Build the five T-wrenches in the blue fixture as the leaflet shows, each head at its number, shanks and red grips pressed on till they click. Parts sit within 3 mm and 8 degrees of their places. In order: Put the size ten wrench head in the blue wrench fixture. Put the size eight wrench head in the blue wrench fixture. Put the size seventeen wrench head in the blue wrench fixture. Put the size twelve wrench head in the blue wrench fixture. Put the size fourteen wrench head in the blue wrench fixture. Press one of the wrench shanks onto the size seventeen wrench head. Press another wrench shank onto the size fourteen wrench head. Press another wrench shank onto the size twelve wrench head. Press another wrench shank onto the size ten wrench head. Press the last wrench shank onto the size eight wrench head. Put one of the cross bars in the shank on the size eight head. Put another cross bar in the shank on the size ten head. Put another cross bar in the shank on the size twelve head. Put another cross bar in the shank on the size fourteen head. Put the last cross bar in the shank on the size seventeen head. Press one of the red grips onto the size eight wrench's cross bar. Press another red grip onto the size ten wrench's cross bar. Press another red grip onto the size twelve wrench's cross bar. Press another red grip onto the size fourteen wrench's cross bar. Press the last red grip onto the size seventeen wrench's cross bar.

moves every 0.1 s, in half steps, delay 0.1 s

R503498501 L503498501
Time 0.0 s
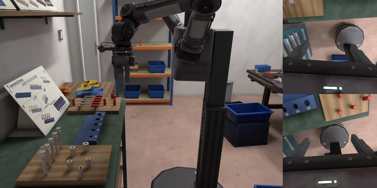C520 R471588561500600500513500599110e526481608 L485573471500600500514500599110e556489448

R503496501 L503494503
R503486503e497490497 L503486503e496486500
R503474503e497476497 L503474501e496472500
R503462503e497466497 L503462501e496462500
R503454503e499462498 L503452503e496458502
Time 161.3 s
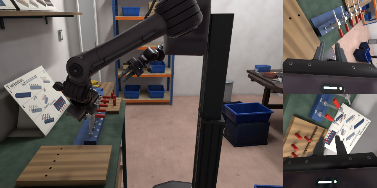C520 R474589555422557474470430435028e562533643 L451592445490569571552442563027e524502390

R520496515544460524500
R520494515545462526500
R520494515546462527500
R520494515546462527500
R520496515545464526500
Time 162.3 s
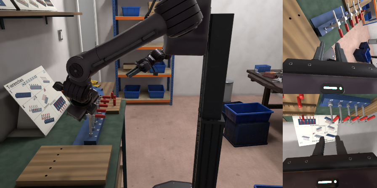C520 R483587562419546462541498409028e566517648 L451592445490569571552442563027e524502390

R503500501
R503500501
hold
B500500501
B501498506
B503495517
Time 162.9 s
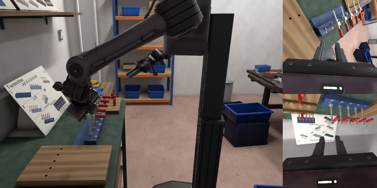C520 R483587562420546462543500410028e565517648 L451592445490569571551442563027e525502390

B505491530
B507487541
B509484550
B510482559
B511481566
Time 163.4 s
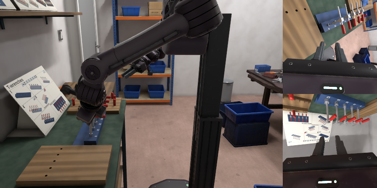C520 R474587557426546451556500417028e540516654 L460592436479569569542442570027e544502393

B513479571
B513478574
B513478575
B513478574
B513479571
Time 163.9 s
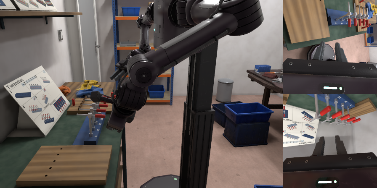C520 R461587543443546432577500436028e496517655 L480592423461569561520442579027e573502405

B512480566
B510482559
B508485550
B507488540
B505492529
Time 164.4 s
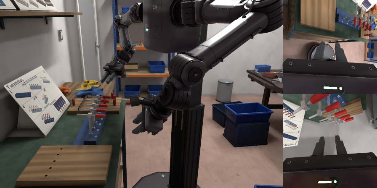C520 R453587529460546421589500455028e464517647 L499592417448569550502442582027e592502420

B503495517
hold
hold
R505508526 L487502524 B500500500
R509520553500502500500 L468508550499500503500
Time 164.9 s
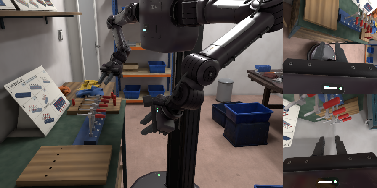C520 R452587527463546419591500459028e459515645 L503592416446569548498442582027e595502422

R508530575 L454512572
R510536590498504501500 L444512585499500503500
R513538595 L441512591500500504500
R513538595500504500500 L441514591500500504500
R512538593 L442514588
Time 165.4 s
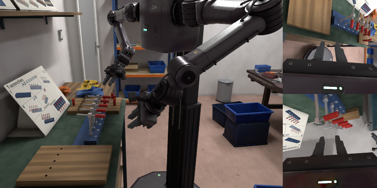C520 R455596549461546420590500456028e460507647 L488596438444568548500442582027e587504418

R514540593500504500500 L443514586499500503500
R515540594 L442514588500500504500e434518480
R515538594499504503500 L442514588500500504500
R514538593 L443514586500500504500
R514540593500504500500 L444516585500500504500
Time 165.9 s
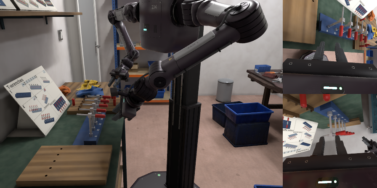C520 R458607575459545421589500454028e462509648 L471600462443566548502443582027e569511413

R512546589 L447522573
R514554577500504500500 L457526555
R510558555 L470522536e447520505
R508558532 L484516518
R504546514 L494508505
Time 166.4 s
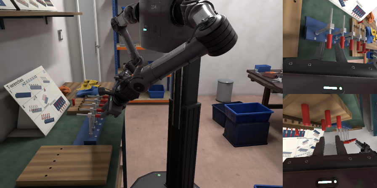C520 R461621596457545422588499452028e468522648 L458606478442565548503443582027e553518414

R503528501 L502504499
R501512497
R502504499
hold
hold
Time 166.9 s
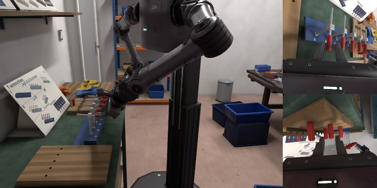C520 R461627596457545422587500451028e470525648 L458607478441565548503443582027e553518414

hold
hold
R504498498 L504498498
L505500496
hold
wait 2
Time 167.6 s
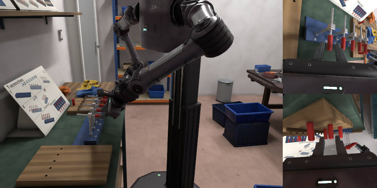C520 R461627596457545422587500451028e470525648 L458607477441565548503443582027e553518414

R493508481 L493510510499500503500
R489518466 L484522518498498505500
R487516466 L483522516500498504500
R492512477 L490514511500498504500
R499506487 L498506505
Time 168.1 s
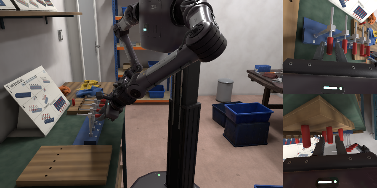C520 R458631590457545422587500451028e470528647 L454612481439564547504443582027e549522415

hold
hold
R502498499500500500473 L503498501500500500473
hold
hold
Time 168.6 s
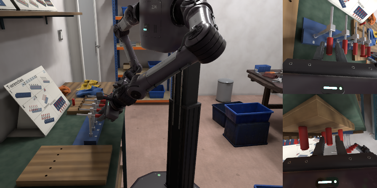C520 R458631589457545422587500451028e470528647 L455612481439564547504443582023e549523415

L502500499
hold
hold
hold
hold
R502470499 L502498499
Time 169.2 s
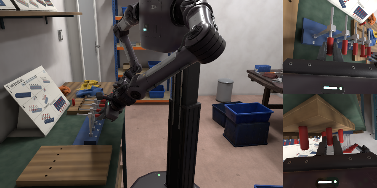C520 R458631589457545422587500451015e470528647 L454612481438564547504443582015e549523415

R497442497502500499500 L502498499501500497500
R480430485503502488500 L502498499500500496500
R460432466502504475500 L502498499500500496500
R443452447503504463500 L502498499
R433474436506504455500 L501498497501502497500
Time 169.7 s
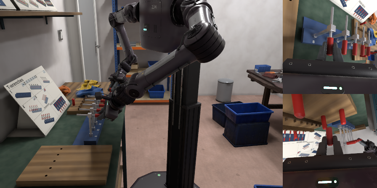C520 R449615582463554424585486449015e461505648 L454612481440565547502443582015e548522415

R431482435507506453500 L502498499500502496500
R431484437507506453500 L503496501
R432484439507504453500 L504496500498500496500
R432482439507504453500 L502496499500500496500
R435482435509506452500
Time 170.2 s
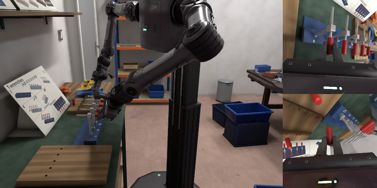C520 R429611564488570429568454443015e458497646 L454611481443568547500443582015e547521415

R437484430510506454500 L502498499499500498500
R448486420508506455500 L502498499501502497500
R463490409507506457500 L503496501501502497500
R479494402507504462500e454606433 L504498500500500496500
R494496397506504466500 L504498498
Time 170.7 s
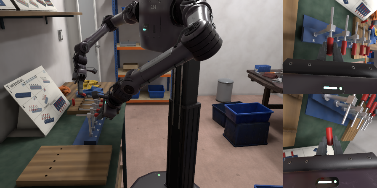C520 R416608540515574434540435436015e451522637 L454611481446569548499443582015e546521415

R504498393505502472500
R510500392505502473500
R510500392505504473500
R508500393504504474500
R506502394504504474500
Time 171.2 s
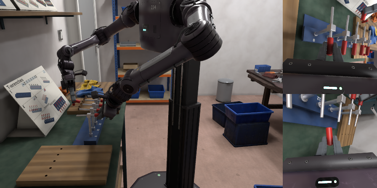C520 R417608510533570436520429432015e439538610 L454611481446570548499443582015e546521415

R506500394504504476500
R507500400504502476500
R508500408503502479500 L503498501
R510502425502504486500
R510506445501502493500
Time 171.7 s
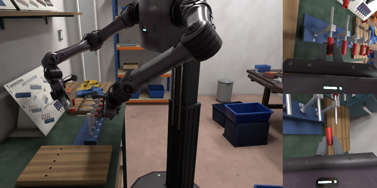C520 R418609483546564438502429429015e435540579 L454611480446569548499443582015e546521415

R510506465
R509504476
R507504490500502500500
hold
hold
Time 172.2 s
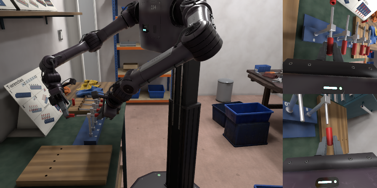C520 R420611477546563438501429429015e435540572 L454611480446569548499443582015e546521415

hold
hold
hold
L502498504
L500498504
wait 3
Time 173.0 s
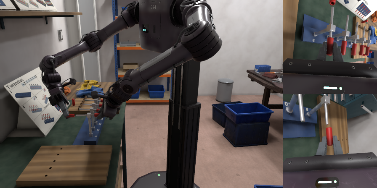C520 R420611477546563438501429429015e435540572 L454611481446569548499443582015e546521415

R508498507
R514500511499500498500
R519500509
R521498503
R529496500
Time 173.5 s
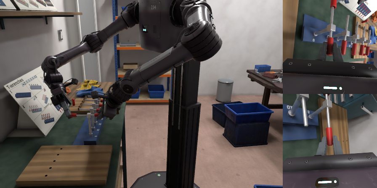C520 R422611478546563437500429429015e436542576 L454611481446569548499443582015e546521415

R541498499 L497498499
R548498500 L488496499
R552500498 L477494497
R553502500 L463492497e471498504
R553506500 L455490494
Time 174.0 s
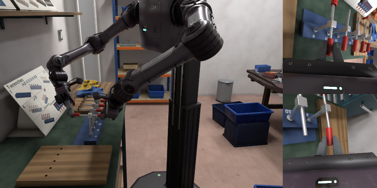C520 R428610478544563436500429430016e438545582 L455612481448570549499442582016e545520415

R535506499 L467494495
hold
R512498501 L497496499
R503498501 L506496499
R496500502 L509496500
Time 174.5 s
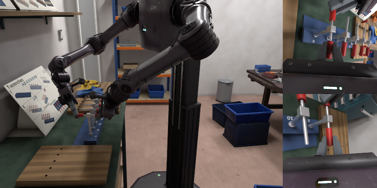C520 R430611478546563437500429430015e438545581 L453611481447570548499443582015e545520415

R488500503 L511496499
L509496500
R499498503
hold
hold
R508498503 L496498502
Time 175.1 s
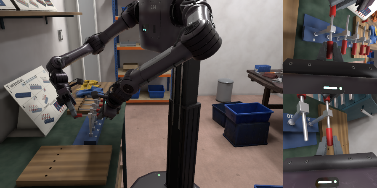C520 R428611478547563437500429429015e438544580 L454611481446570548499443582015e546520415

R516498501 L489498501
R523498503 L483498501
R523496503 L479498503
R525496502 L480496500
hold
